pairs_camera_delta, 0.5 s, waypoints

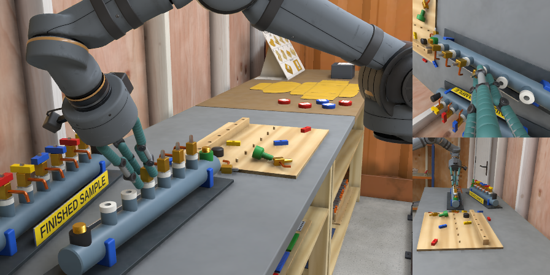R -115 64 849, 27 63 72, 61 47 -64, 21. Base. Camera 397, -2 -96 -27

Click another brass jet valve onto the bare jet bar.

position x=+0 y=-3 z=-1 rotation rx=-0.3 ry=+0.1 rz=-0.1 grip=+12 | base forward=+0 left=-1 turn_left=+0.0
